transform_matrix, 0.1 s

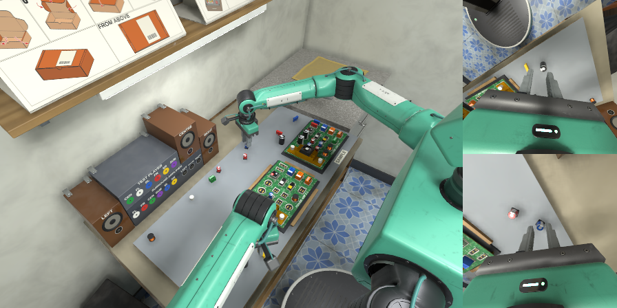R 692 -205 54, 0 0 -100, 92 -39 0, 26. L 362 217 168, 0 0 -100, 66 75 0, 29. Base. Camera 199 467 867, 45 -52 -73, -78 -62 -4
right matrix: 0.391 0.920 0.000 0.692 0.920 -0.391 0.002 -0.205 0.002 -0.001 -1.000 0.054; gripper: 0.026
left matrix: -0.755 0.656 -0.002 0.362 0.656 0.755 0.001 0.217 0.002 0.000 -1.000 0.168; gripper: 0.029
base: 0.000 0.000 0.000

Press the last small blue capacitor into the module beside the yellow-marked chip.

right matrix: 0.383 0.924 -0.001 0.691 0.924 -0.383 0.002 -0.205 0.001 -0.002 -1.000 0.041
left matrix: -0.755 0.656 -0.002 0.362 0.656 0.755 0.001 0.217 0.003 -0.001 -1.000 0.167
